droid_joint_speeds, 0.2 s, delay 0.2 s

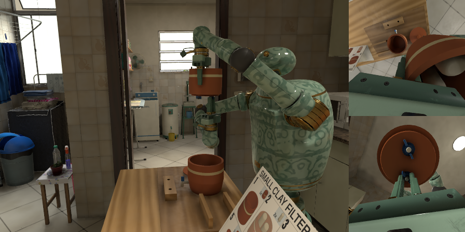R joints 85 29 -111 116 8 143 163, 357 -106 404, -2 -3 100, 73 68 4, 17. L joints 139 -7 -84 55 -120 150 -20, 421 -57 491, 3 5 -100, -48 -88 -6, 10. Torso joints 301. Base. Camera 635 1065 540, -8 -98 -18, -100 8 -2

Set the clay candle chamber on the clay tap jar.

[-0.01, -0.01, -0.01, 0.00, 0.00, -0.01, -0.01, 0.68, 0.00, 0.00, 0.00, 0.00, 0.00, 0.00, 0.00, 1.00, 0.000, 0.000, 0.000, 0.00]
